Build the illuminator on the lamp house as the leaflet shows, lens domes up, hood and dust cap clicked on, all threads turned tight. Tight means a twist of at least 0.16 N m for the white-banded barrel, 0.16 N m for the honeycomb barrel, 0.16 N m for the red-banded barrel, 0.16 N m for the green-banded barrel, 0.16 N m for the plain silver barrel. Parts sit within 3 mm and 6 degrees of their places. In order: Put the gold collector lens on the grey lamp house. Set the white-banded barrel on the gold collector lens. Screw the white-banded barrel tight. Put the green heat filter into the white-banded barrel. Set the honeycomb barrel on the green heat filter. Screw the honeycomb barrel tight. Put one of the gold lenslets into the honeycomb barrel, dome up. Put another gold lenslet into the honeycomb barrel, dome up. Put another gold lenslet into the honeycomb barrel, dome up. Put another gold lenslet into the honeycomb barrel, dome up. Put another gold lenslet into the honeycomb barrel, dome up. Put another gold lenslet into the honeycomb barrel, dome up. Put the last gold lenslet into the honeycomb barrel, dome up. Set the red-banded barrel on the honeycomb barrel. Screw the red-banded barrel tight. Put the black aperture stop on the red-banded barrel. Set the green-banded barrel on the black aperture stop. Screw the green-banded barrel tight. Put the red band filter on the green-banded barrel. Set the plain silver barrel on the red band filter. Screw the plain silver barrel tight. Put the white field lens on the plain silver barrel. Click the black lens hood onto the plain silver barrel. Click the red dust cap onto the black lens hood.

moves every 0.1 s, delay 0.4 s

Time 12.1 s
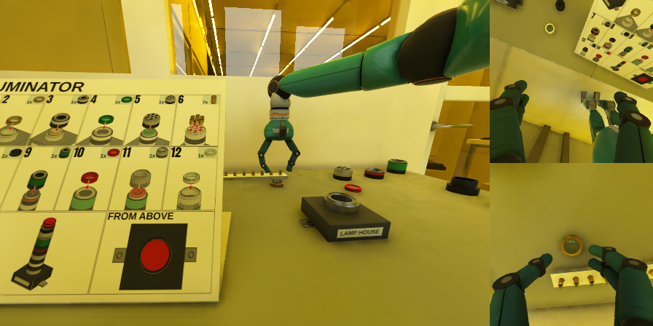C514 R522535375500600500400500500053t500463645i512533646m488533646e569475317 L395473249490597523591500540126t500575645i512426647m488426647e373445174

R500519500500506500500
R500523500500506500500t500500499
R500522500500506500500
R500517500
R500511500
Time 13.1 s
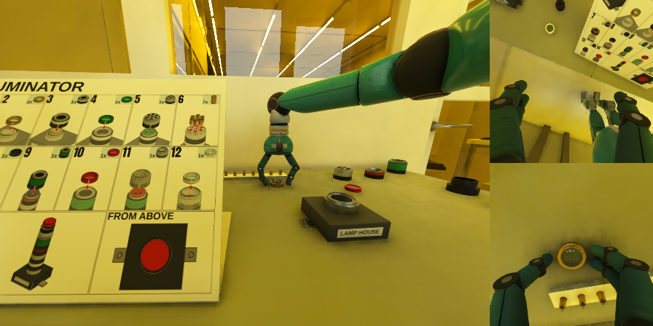C514 R522546375500600500400500510055t500463645i512535646m488535646e569481317 L395473249490597523591500540126t500575645i512426647m488426647e373445174

R501506500i500503501m500503501
Rt500504500i500497501m500497501
R501503500t500512501i500489501m500489501
R501501500
Rt500501500i500498500m500498500
Rt500504498i500495499m500495499
Rt500508497i500493498m500494498
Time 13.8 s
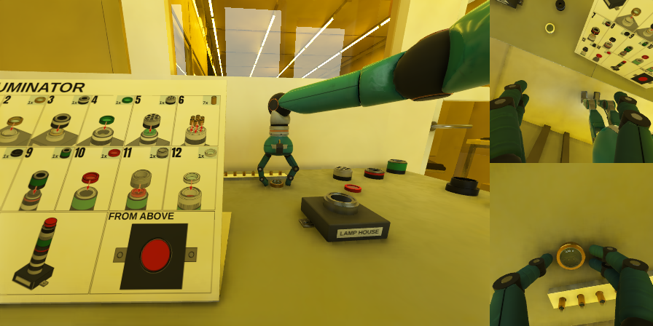C514 R522546375499600500400499510052t500464645i512534646m488534646e569481317 L395473249490597523591500540126t500575645i512426647m488426647e373445174

Rt500510498i500491499m500492499
Rm500493499
hold
R501500500i500493498
R502493499
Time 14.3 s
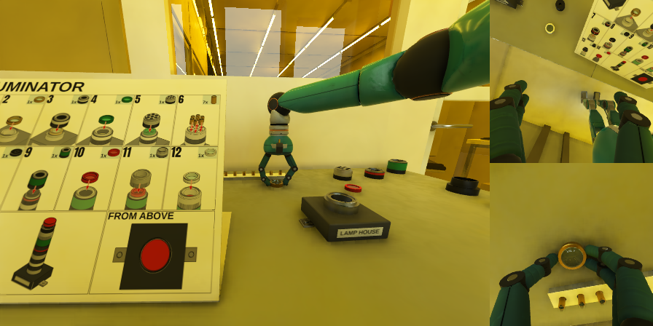C514 R522546375500600500400500510037t500473645i512527646m488527646e569481317 L395473249490597523591500540126t500575645i512426647m488426647e373445174

R503483495500499500500e508487499
R508475480500496500500
R516473465500494500500
R520476457499493500500
R521479454499493500500
R520482453499493500500
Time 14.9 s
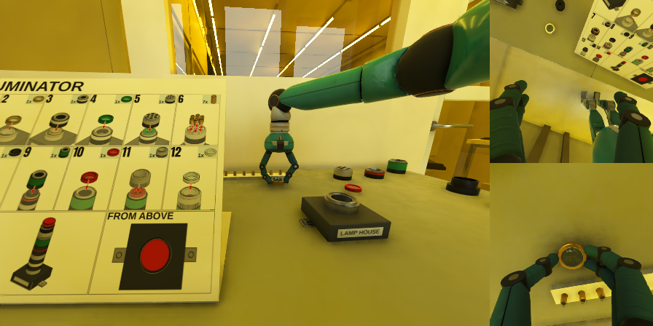C514 R523541373500600500400500508037t500473645i512527646m488526646e574476316 L395473249490597523591500540126t500575645i512426647m488426647e373445173

R520483453499493500500
R521483452499493500500e536479475
R520484454499493500500
R516488464499494500500
R510493477
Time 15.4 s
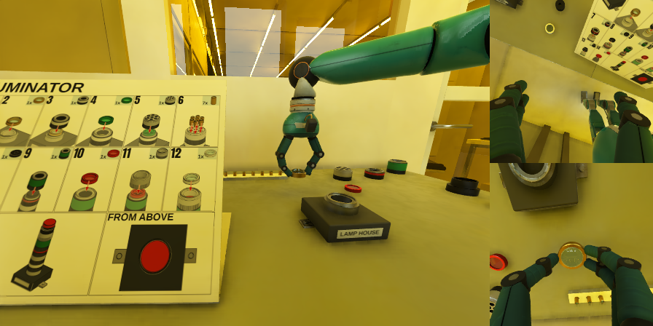C514 R534529348500600501400500495037t500473645i512527646m488526646e598468306 L395473249490597523591500540126t500575645i512426647m488426647e373445173

R505497489499498500500
R501499497499499500500
hold
hold
hold
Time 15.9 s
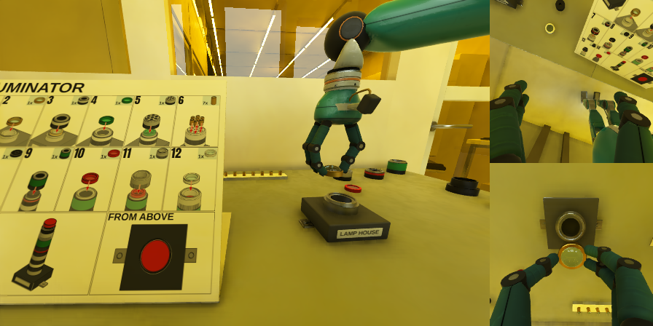C514 R542523330500600501401500486037t500473645i512527646m488526646e609461297 L395473249490597523591500540126t500575645i512426647m488426647e373445174

R501504490
R502510481
R503515482
R502518487
R501516493
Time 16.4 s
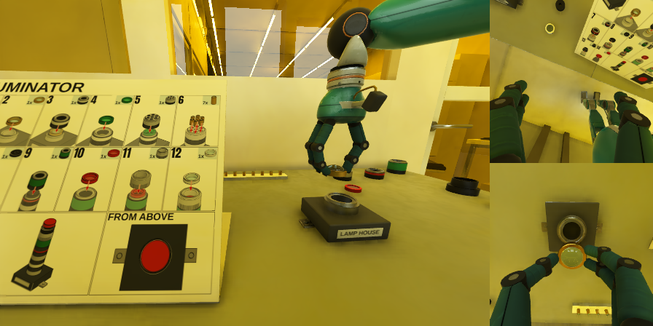C514 R543523329500600500401500485037t500473645i512527646m488526646e609460296 L395473249490597523591500540126t500575645i512426647m488426647e373445173

R500512497
R500507500
R500505500
hold
hold
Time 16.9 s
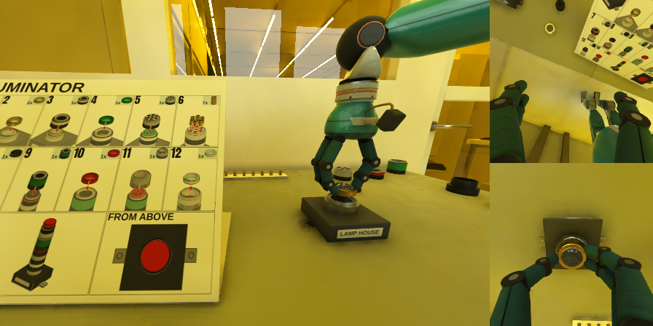C514 R543531321500600500401500485037t500473645i512527646m488526646e612462294 L395473249490597523591500540126t500575645i512426647m488426647e373445173

hold
hold
Rt500506498i500495499m500495499
Rt500502500i500498500m500498500
Rt500499500i500501500m500501500
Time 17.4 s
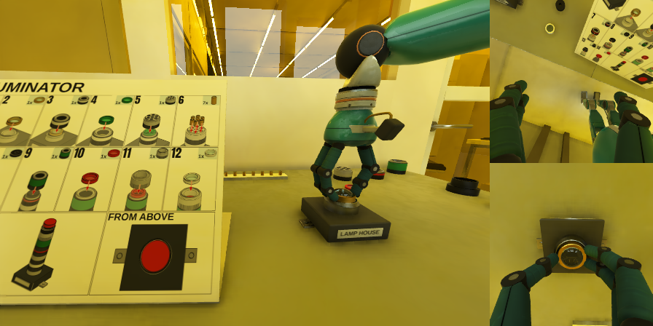C514 R543533321500600500401500485037t500473645i512527646m488526647e612462294 L395473249490597523591500540126t500575645i512426647m488426647e373445173

Rt500498500i500502500m500502500
Rt500497500i500503500m500504500
Rt500496500i500504500m500505500
Rt500495500i500505500m500506500
Rm500504500
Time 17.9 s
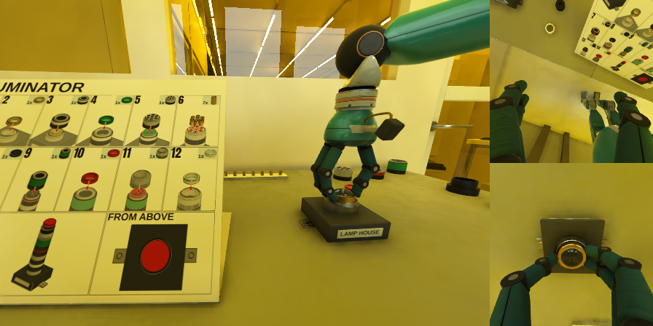C514 R543533321500600500401500485040t500471646i512528646m488528647e612462294 L395473249490597523591500540126t500575645i512426647m488426647e373445173

hold
hold
hold
hold
R501491500t500492500i500508500m500508500
R505482501t500489500i500511500m500510500
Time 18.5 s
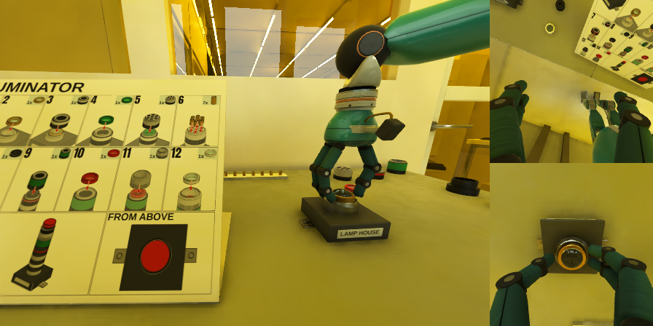C514 R543533321500600500401500485051t500466645i512533646m488534647e612462294 L395473249490597523591500540126t500575645i512426647m488426647e373445173

R523482503500502500500m500509500
R541486505500503500500t500495500i500505500
R551490506500504500500
R553494506499504500500
R553497506499503500500
R552498506500503500500
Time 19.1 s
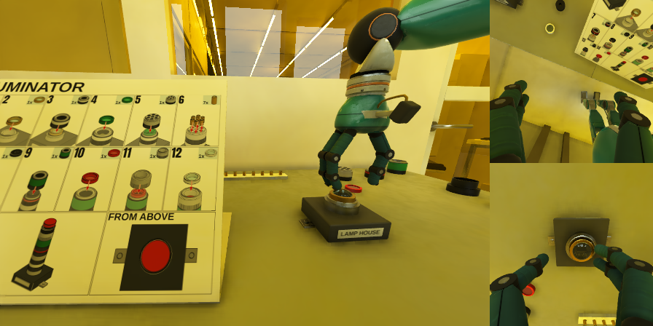C514 R553526322500600500401500487071t500455646i512543646m488543647e617456286 L395473249490597523591500540126t500575645i512426647m488426647e373445173

R552498505500504500500
R553498505500504500500e506490476
R553499506500503500500e505494480
R553500507500503500500 L500500500
R553500506500504499500
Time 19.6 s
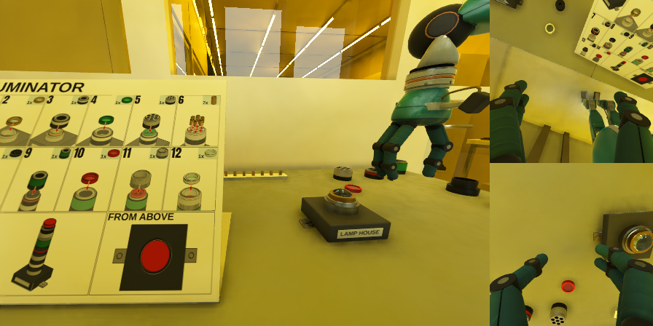C514 R579524326500600500400500493071t500455646i512544646m488543647e624447271 L395473249490597523591500540126t500575645i512426647m488426647e373445173

R552501505500504499500
R552502505500503499500
R553502506500503500500
R553503506500504500500
R552504506500504499500
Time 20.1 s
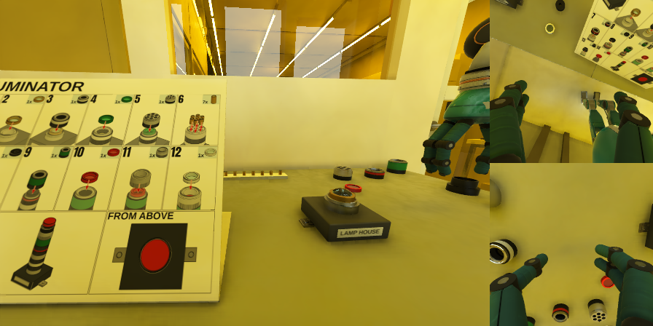C514 R612523329500600499400500501071t500455646i512544646m488543647e626442260 L395473249490597523591500540126t500575645i512426647m488426647e373445174

R551506506501503499500
R548509506501503499500
R536510504500503499500
R521511503
R510507501
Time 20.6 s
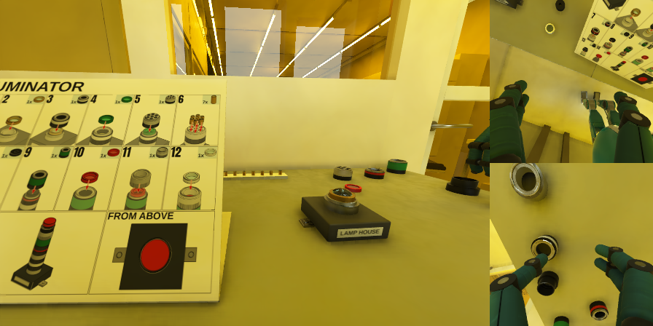C514 R641525333499600500400499508071t500455646i512544646m488543647e626445263 L395473249490597523591500540126t500575645i512426647m488426647e373445173

hold
hold
hold
hold
R500509500
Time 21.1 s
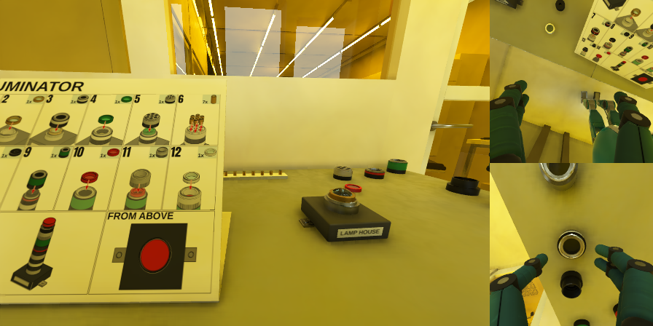C514 R652529334500600499401500510071t500455646i512544646m488543647e626449268 L395473249490597523591500540126t500575645i512426647m488426647e373445173

R500517500
R500520500
R500520500
R500520500501500500500
R501519500
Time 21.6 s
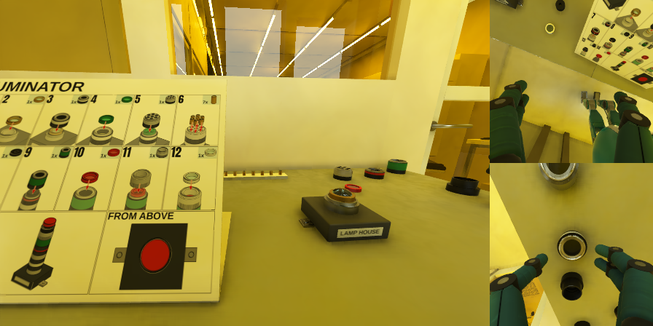C514 R652533334500600500401500510071t500455646i512544646m488543647e626450269 L395473249490597523591500540126t500575645i512426647m488426647e373445174

R500515500
R500511500
R500507500
R500505500
hold
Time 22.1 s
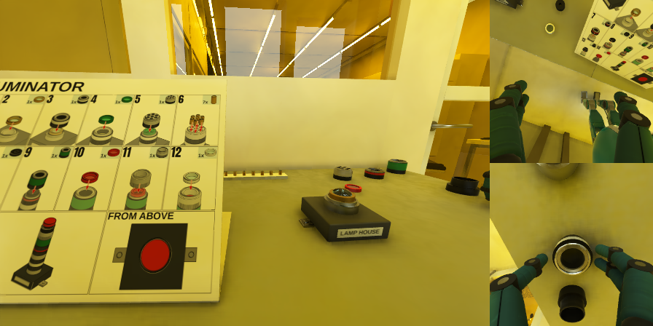C514 R652543334500600500401500510071t500455646i512544646m488543647e625453273 L395473249490597523591500540126t500575645i512426647m488426647e373445174

hold
hold
Rt500508500i500491500m500492500
Rt500512500i500488500m500488500
Rt500512500i500488500m500488500
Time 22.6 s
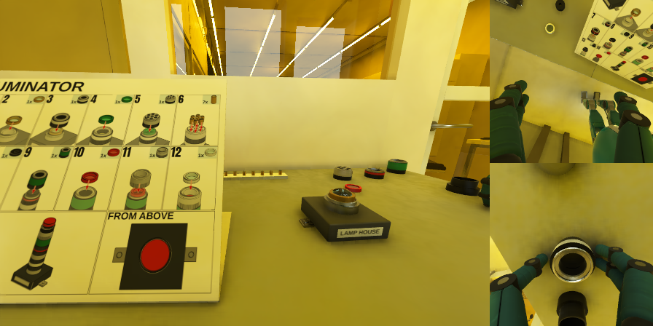C514 R652546334500600500401500511071t500455646i512544646m488543647e625453273 L395473249490597523591500540126t500575645i512426647m488426647e373445174

Rt500503500i500498500m500498500
Rt500505499i500496499m500497499
Rt500512497i500492498m500493498
Rt500515497i500489498m500490498
hold
Rt500516497i500486498m500487498
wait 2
R498491500500499500500
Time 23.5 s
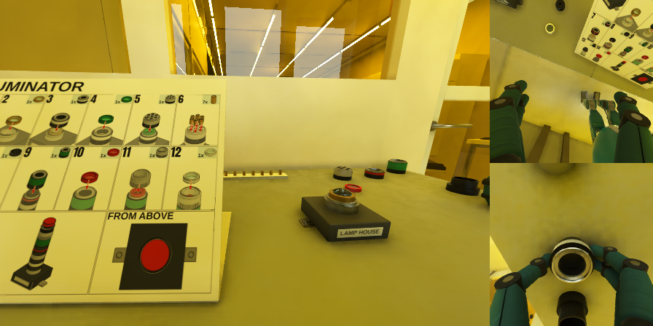C514 R652546334500600500401500511052t500465645i512535646m488534646e625453273 L395473249490597523591500540126t500575645i512426647m488426647e373445174

R493483499500496500500
R477480497500487500500
R460481495500478500500
R451484494500475500500
R450487493499475501500e503492484
R450489494499474501500
R449490494500474501500
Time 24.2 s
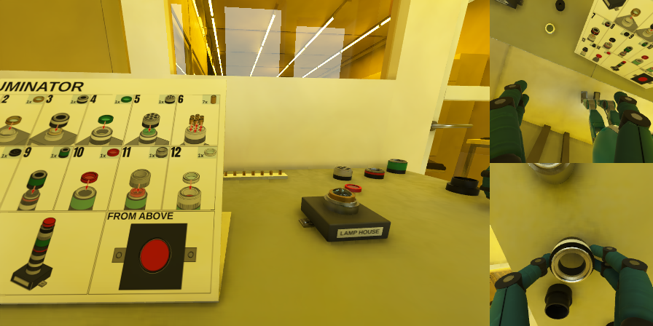C514 R645539333500600500400500496052t500465645i512534646m488534646e625450269 L395473249490597523591500540126t500575645i512426647m488426647e373445174

R449490493500475501500
R449490493500475500500
R449491493499474500500
R449491493499474501500
R449491494500475501500
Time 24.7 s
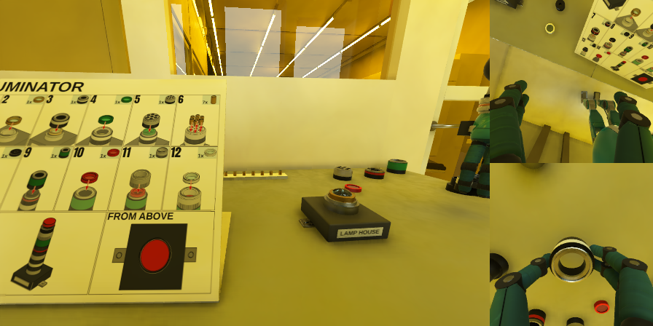C514 R614532329500600500416500445052t500465645i512534646m488534646e627444261 L395473249490597522591500540126t500575645i512426647m488426647e373445174

R448492494500475501500
R449492494499475500500
R449492493499475500500
R448492493500474501500
R448492493500474501500
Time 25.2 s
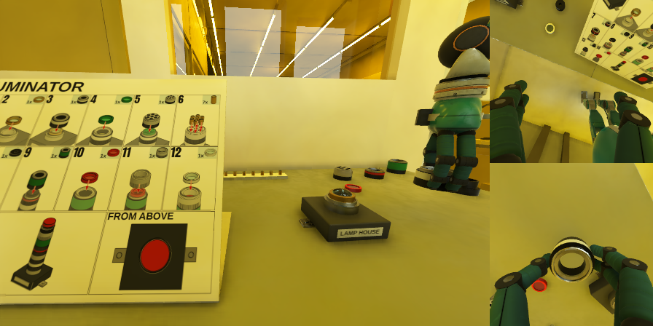C514 R586527325500600500453500412052t500465645i512534646m488534646e625446266 L395473249490597522591500540126t500575645i512426647m488426647e373445174

R449492494500475500500
R449492494500475500500
R448492493499474501500e474513537
R451493493499476501500e471509535
R462494495500482500500
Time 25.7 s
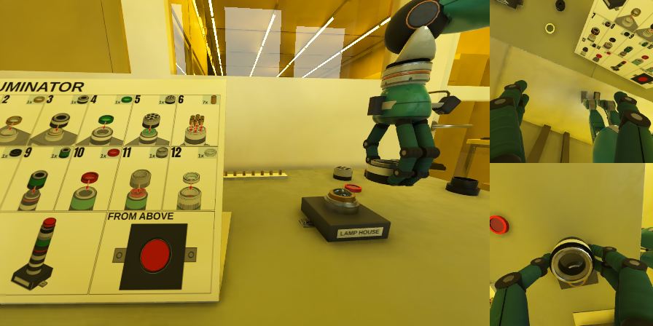C514 R557522321500600500501500400052t500465645i512534646m488534646e619453282 L395473249490597523591500540126t500575645i512426647m488426647e373445174

R475496497500488500500
R488498498500494501500
hold
R500500500500500500500
hold
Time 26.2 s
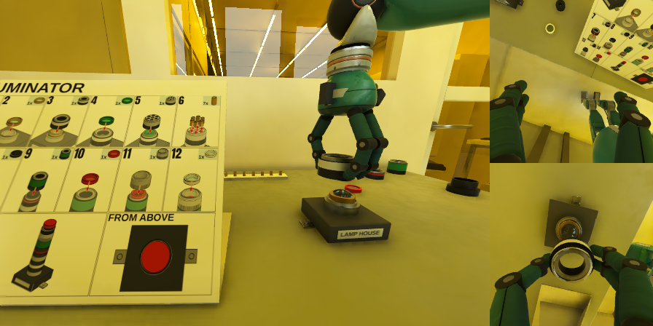C514 R535520318500600500537500407052t500465645i512534646m488534646e608458297 L395473249490597522591500540126t500575645i512426647m488426647e373445173

R500500500
hold
hold
R509503503
R517507507
R519511508
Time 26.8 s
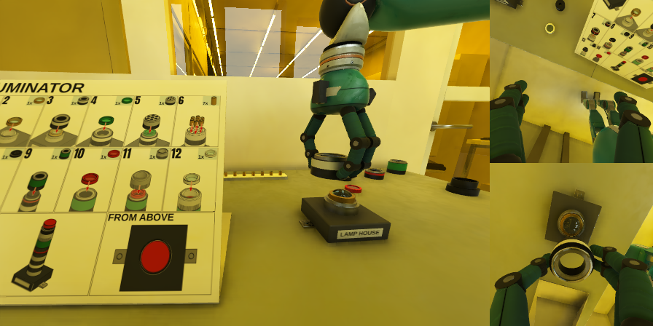C514 R534519318500600500540500408052t500465645i512534646m488534646e606459299 L395473249490597523591500540126t500575645i512426647m488426647e373445173

R517514507
R512518505
R507519502
R503516501
R501510501
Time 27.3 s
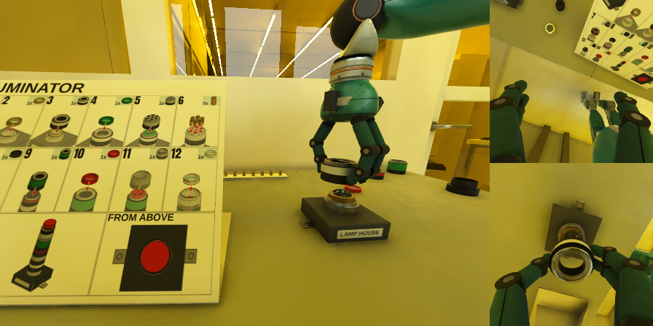C514 R540523320500600500540500408052t500465645i512534646m488534646e609459296 L395473249490597523591500540126t500575645i512426647m488426647e373445173

R500507500
R500505500
hold
hold
hold
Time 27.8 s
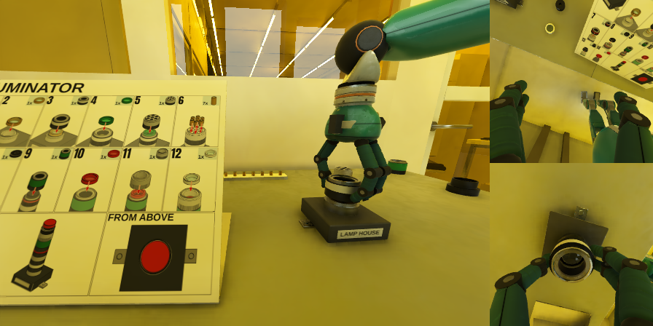C514 R543531322500600500540500408052t500465645i512534646m488534646e611461294 L395473249490597523591500540126t500575645i512426647m488426647e373445173

R499500500
R499501500
R500500500
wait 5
R499500500500522500500
R499500500500545500500t500518496i500485497m500487498
R499500500500553500500m500486498
R499500500500553500500i500484497
R499500500500553500500
